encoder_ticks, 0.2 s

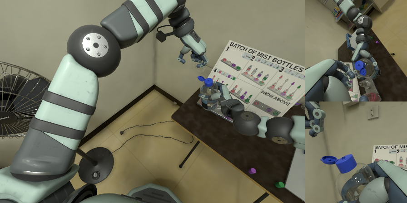R joints 131 43 25 128 -17 43 -8, 540 -108 242, 43 75 -49, 90 -38 20, 46, tips 14 9 104, 18 68 105, 4 68 105, -10 71 101. L joints 124 -3 59 40 54 -73 -121, 553 -28 343, 5 2 -100, 20 98 3, 26, tips 13 -13 91, 13 -66 91, 6 -36 62, -8 -33 56. Torso joints 660. Base. Head 13 52. Camera 128 14 650, 60 14 -79, 22 -97 0
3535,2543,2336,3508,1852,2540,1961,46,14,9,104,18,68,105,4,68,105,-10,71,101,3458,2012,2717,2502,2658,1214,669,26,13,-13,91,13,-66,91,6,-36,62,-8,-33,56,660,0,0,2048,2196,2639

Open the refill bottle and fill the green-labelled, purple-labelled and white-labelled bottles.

3625,2525,2290,3512,1958,2539,1913,31,16,40,98,17,50,103,4,56,101,-10,66,101,3437,2065,2815,2553,2697,1344,640,26,13,-13,91,13,-66,91,5,-36,62,-8,-34,55,659,0,0,2048,2196,2639
